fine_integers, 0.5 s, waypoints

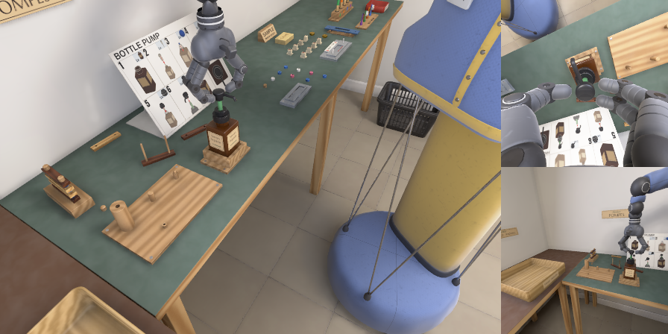R 645 -263 216, 0 0 -100, 98 21 0, 40, tips 0 -32 158, 15 31 160, -15 30 160. Base. Camera 829 449 651, -25 -68 -69, -93 38 -3
64465,-26301,21621,19799,24386,-10,4036,0,-3214,15831,1517,3101,15981,-1517,3042,16038,0,0,0

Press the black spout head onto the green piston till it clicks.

61309,-26101,28621,18920,23299,1558,4063,0,-3264,15836,1517,3116,15974,-1517,3030,16047,20,29,1
